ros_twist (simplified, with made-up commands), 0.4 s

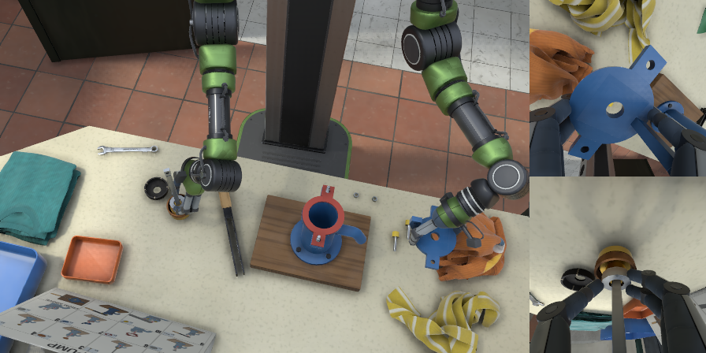R 527 -245 57, 25 -40 -88, 86 52 1, 30, tips 0 -28 144, 12 21 146, -12 18 144. L 551 370 160, 12 -17 -98, 48 -85 20, 66, tips 0 43 143, 12 -41 145, -12 -39 145. Camera 1038 64 1277, -45 -8 -89, -18 98 1

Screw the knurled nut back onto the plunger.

right_twist: {linear: {x: -0.002, y: -0.002, z: 0.003}, angular: {x: 0.01, y: -0.01, z: 1.20}}
right_gripper: {position: 0.037}
right_thumb: {thumb_x: 0.000, thumb_y: -0.037, thumb_z: 0.008}
right_index: {index_x: 0.000, index_y: 0.033, index_z: 0.007}
right_middle: {middle_x: 0.000, middle_y: 0.024, middle_z: 0.002}
left_twist: {linear: {x: 0.001, y: 0.000, z: 0.000}, angular: {x: 0.00, y: 0.00, z: 0.00}}
left_gripper: {position: 0.051}
left_thumb: {thumb_x: 0.000, thumb_y: 0.000, thumb_z: 0.000}
left_index: {index_x: 0.000, index_y: 0.000, index_z: 0.000}
left_middle: {middle_x: 0.000, middle_y: 0.000, middle_z: 0.000}
